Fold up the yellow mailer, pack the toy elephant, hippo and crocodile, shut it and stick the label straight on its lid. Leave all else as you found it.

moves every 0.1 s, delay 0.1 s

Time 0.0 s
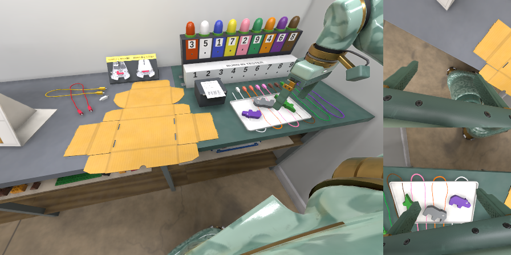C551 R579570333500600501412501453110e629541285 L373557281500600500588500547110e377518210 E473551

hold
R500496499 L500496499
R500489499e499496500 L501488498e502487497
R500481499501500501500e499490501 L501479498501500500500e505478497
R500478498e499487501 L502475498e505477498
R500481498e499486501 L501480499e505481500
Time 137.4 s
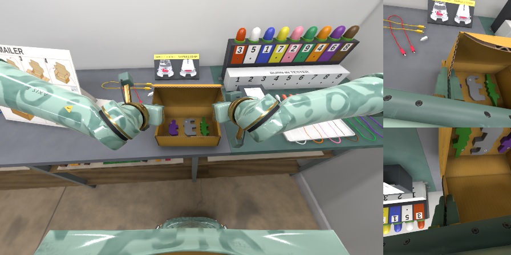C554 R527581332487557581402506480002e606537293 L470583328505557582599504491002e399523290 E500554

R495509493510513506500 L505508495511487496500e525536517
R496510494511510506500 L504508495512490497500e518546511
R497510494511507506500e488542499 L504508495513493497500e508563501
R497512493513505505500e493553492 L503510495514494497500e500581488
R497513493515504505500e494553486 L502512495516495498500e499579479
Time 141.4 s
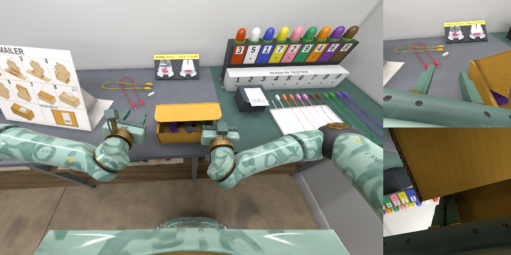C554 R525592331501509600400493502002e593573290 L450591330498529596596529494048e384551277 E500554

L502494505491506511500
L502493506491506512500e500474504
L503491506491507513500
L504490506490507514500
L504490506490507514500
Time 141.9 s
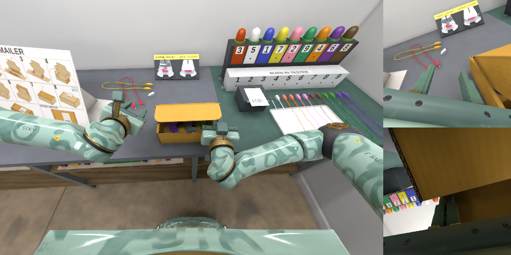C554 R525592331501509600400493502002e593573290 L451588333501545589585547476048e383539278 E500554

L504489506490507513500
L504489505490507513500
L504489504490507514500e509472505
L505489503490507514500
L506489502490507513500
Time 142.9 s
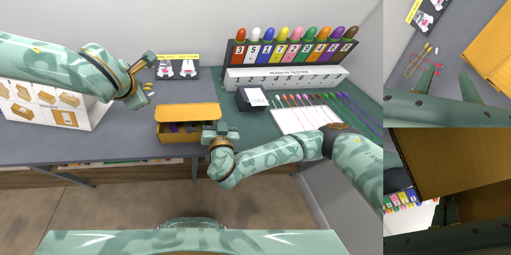C554 R525592331501509600400493502002e593573290 L463571334498574568544562435048e395510283 E500554

L536464483491512510500
L533468484491511509500
L528476486492510508500
L526487487494509506500
L527499488496507504500
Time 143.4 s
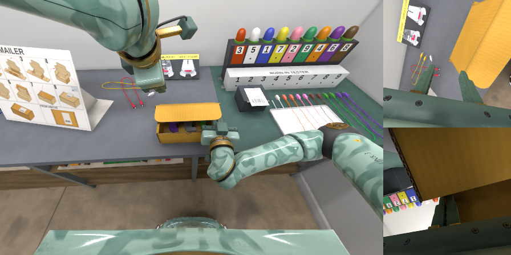C554 R525592331501509600400493502002e593573290 L480554326497583556518555419048e411494284 E500554

L528511488496505504500
L530522488497505503500
L527525489498505502500
L521524491498504502500
L513520494498502501500
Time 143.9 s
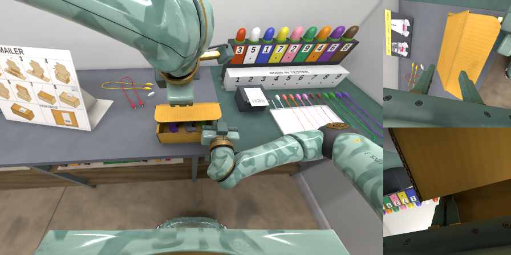C554 R524591331501509600400493502002e593573290 L495563320497586551506551414048e427493289 E500554

L506518497
L502512499
L500505499
hold
hold
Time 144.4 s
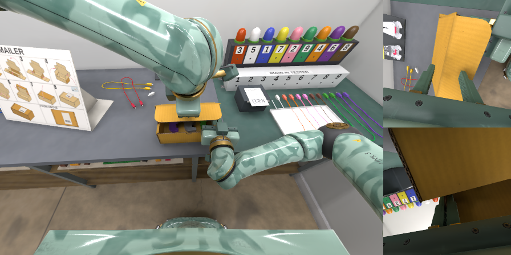C554 R525592331501509600400492502002e593573290 L498570319497587550505550413048e432496292 E500554

hold
R502502500498498498524
R503502498499496496500e508494499
R503500491499496495500
R503497481500497496500
R502496470e505519485
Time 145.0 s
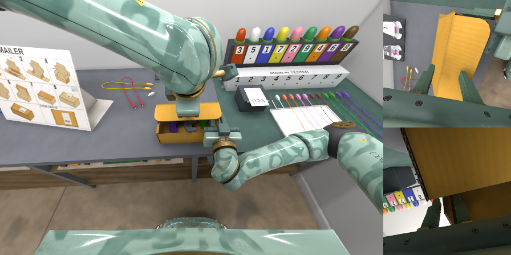C554 R525592329497510599400497497026e595572290 L498570319497587550505550413048e432496292 E500554

R503496466e505528478
R509497478499500499500e510515483
R516500494499500498500e517496492
R524502502499499497500e525481496
R529502506498499496500e530472496 L500500500
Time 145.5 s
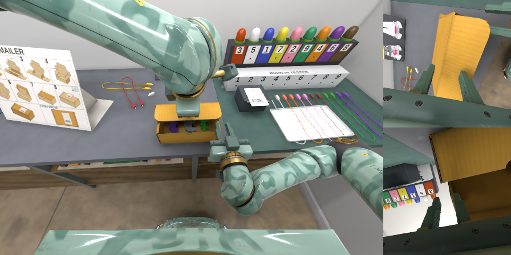C554 R530591318495512599400500495026e601578282 L498570319497587550505550413048e432496292 E500554

R529502514497499494500e528466498
R525503523496498493500e523463500
R522503531496498491500e518462502 L500504499
R518501534495498490500e513463503 L500507498
R512498526494497491500e508468502 L500508497
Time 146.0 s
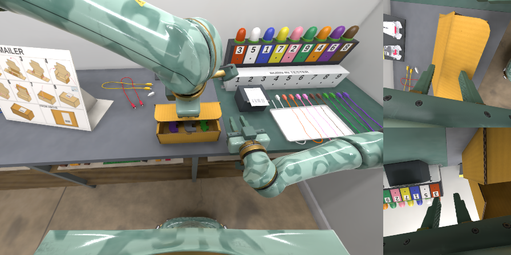C554 R544592327494518598401512492026e614560282 L498570319497587550505550413048e432497292 E500554

R505496514492496491500e507473501 L500507497
R502497507491496491500e504476502 L500507497
R501496506491496491500 L500508496
R500496506490495491500 L500508496
R499495506489495491500 L500507497
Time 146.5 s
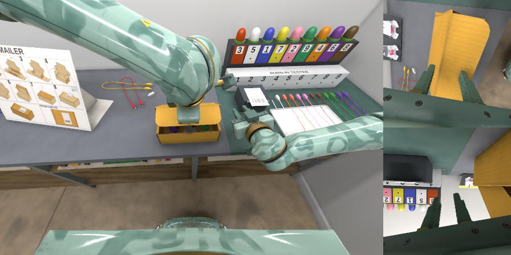C554 R547591337492535593406528481026e618542283 L498575317497587550505550413048e433499294 E500554

R499494506488495490500 L500504498
R499492507488494489500
R498492507488494488500
R498492506488494489500e491471504 L499500500
R498492507488494489500e490469504
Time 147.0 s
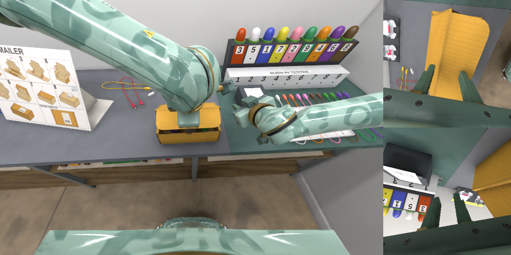C554 R547588340491554584414538466026e617531284 L498576317497587550505550413048e434499294 E500554

R497493507488494489500
R496494507488494489500
R495494506488494490481
R494495506489493491500
R492496506489492493500
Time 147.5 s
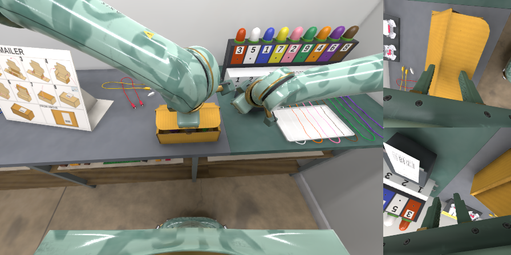C554 R545584344495573568428545447017e610517286 L498577317497587550505550413048e434499294 E500554

R491496507489490494500
R489496507489489495500
R487497508489488495500
R485498508488487494500
R484500508488488494500
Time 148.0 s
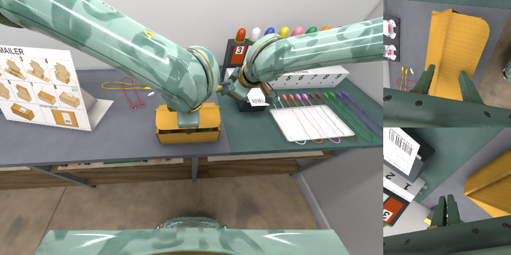C554 R539582348493586550445539426004e603511290 L498577317497587550505550413048e434499294 E500554

R483499509488488495500
R483499509489487495500
R484499508489487494500
R484499507488488494500
R484500507488488495500
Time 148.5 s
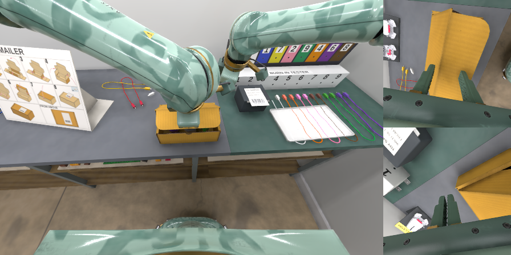C554 R530582353494596528468525408004e589512297 L498577317497587550505550413048e434499294 E500554

R485501506489488495500
R484503505490488496500
R478509505492490500500
R471515506494491504500
R465523504497492509500
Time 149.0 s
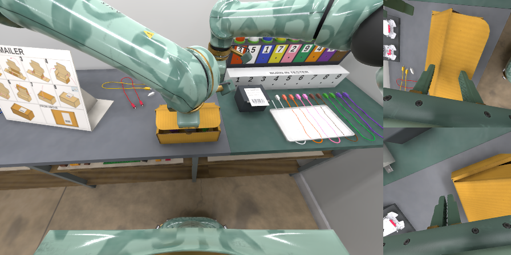C554 R521584357496600506491506401004e573519303 L498577317497587550505550413048e434499294 E500554

R463529502498493512500e483526505
R466528501499494511500
R471524500499495509500
R478518500499497507500
R486512500500498505500
